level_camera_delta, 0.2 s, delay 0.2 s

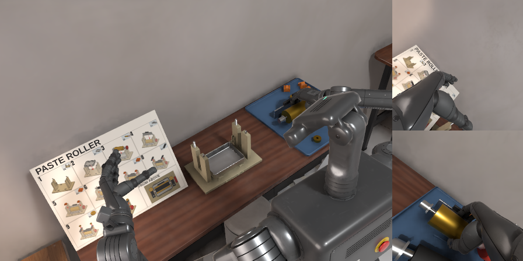R 304 958 1066, -17 95 26, -53 -31 79, 47, tips 16 14 124, 20 75 125, 4 76 125, -12 76 121, -28 76 109. L -232 641 569, 52 -6 85, 86 3 -52, 96, tips 15 12 123, 21 -106 124, 4 -106 125, -13 -107 122, -28 -104 102. Base. Camera 1002, -8 69 72, 99 11 0

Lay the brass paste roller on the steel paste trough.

R446426463501500500486t500534491i500480495m500493498r500496499l501497500 L500500499500500500500 B500500500
